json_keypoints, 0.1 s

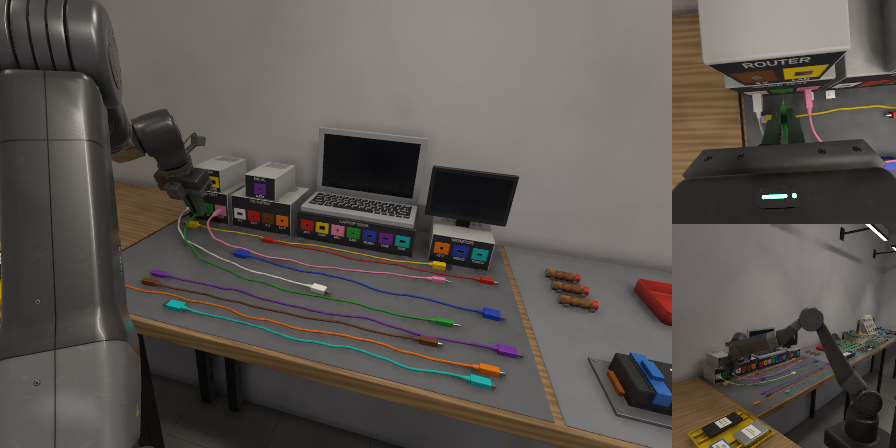R 558 476 49, 42 13 -90, 28 -96 -1, 9. Base. Camera 27 -227 392, 79 46 -40, 53 -85 6
{"arm": {"points": [507.7, 460.3, 157.1, 553.5, 489.8, 49.2, 561.7, 462.3, 49.0]}, "base": [0.0, 0.0, 0.000]}

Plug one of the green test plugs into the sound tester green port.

{"arm": {"points": [517.0, 463.2, 156.5, 564.1, 488.5, 48.6, 569.7, 469.3, 48.4]}, "base": [0.1, 0.0, 0.000]}
